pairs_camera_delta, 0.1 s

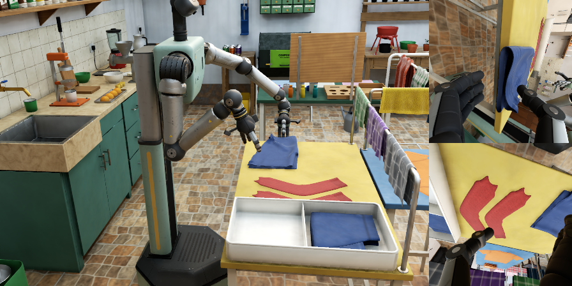R 179 18 1739, 45 85 29, -17 -24 96, 106, tips 0 -21 144, 23 103 128, 0 103 129, -23 104 128. L 393 -40 2346, -11 79 -60, -11 -61 -79, 59, tips 0 39 145, 23 -37 146, 0 -37 146, -23 -37 146. Base. Camera 869, -4 -93 -37

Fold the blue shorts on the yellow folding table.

R: position x=+0 y=+0 z=+0 grip=+1 thumb thumb_x=+0 thumb_y=+0 thumb_z=+1 index index_x=+0 index_y=-1 index_z=+1 middle middle_x=+0 middle_y=+3 middle_z=-3 ring ring_x=+0 ring_y=+0 ring_z=+1 | L: position x=+1 y=+0 z=+0 rotation rx=-0.1 ry=+0.1 rz=+0.1 grip=+1 thumb thumb_x=+0 thumb_y=+0 thumb_z=+0 index index_x=+0 index_y=-1 index_z=+0 middle middle_x=+0 middle_y=+0 middle_z=+0 ring ring_x=+0 ring_y=+0 ring_z=+0 | base forward=+0 left=+0 turn_left=+0.0
